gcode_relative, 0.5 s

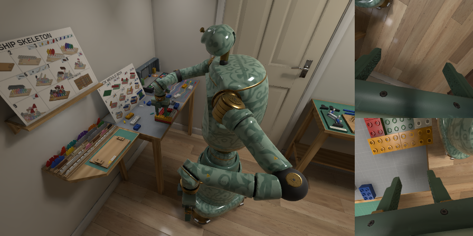R 420 -87 112, -1 0 -100, -98 20 1, 46. L 215 470 83, 0 0 -100, 0 100 0, 110. Base. Camera 227 824 792, 8 -79 -61, -100 -10 0

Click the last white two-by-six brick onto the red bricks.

T1 G91 G1 X141.3 Y-29.6 Z-4.6 A-0.1 B-0.3 C-2.7 S46.0
